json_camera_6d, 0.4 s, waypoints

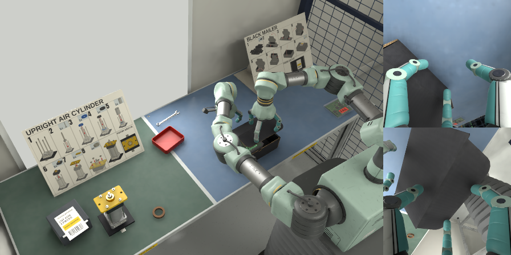R 284 10 1516, 4 72 69, 57 55 -61, 104, tips 0 -60 146, 52 30 146, -52 30 146. L 158 -27 1692, 9 49 87, -58 -68 45, 84, tips 0 50 147, 43 -25 147, -43 -25 147. Base. Camera 1318, 2 -67 -75
{"right": {"position": [0.284, 0.010, 1.516], "rotation": [0.821, -0.418, 0.390, 0.570, 0.551, -0.610], "gripper": 0.104, "thumb": [0.000, -0.060, 0.146], "index": [0.052, 0.030, 0.146], "middle": [-0.052, 0.030, 0.146]}, "left": {"position": [0.158, -0.027, 1.692], "rotation": [-0.810, 0.545, -0.217, -0.579, -0.683, 0.446], "gripper": 0.084, "thumb": [0.000, 0.050, 0.147], "index": [0.043, -0.025, 0.147], "middle": [-0.043, -0.025, 0.147]}, "base": [0.000, 0.000, 0.000]}

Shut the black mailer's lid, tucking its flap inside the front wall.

{"right": {"position": [0.283, 0.010, 1.515], "rotation": [0.820, -0.418, 0.390, 0.570, 0.551, -0.609], "gripper": 0.103, "thumb": [0.000, -0.060, 0.146], "index": [0.052, 0.030, 0.146], "middle": [-0.052, 0.030, 0.146]}, "left": {"position": [0.162, -0.024, 1.694], "rotation": [-0.810, 0.543, -0.224, -0.580, -0.681, 0.448], "gripper": 0.084, "thumb": [0.000, 0.050, 0.146], "index": [0.043, -0.025, 0.147], "middle": [-0.043, -0.025, 0.147]}, "base": [0.000, 0.000, 0.000]}
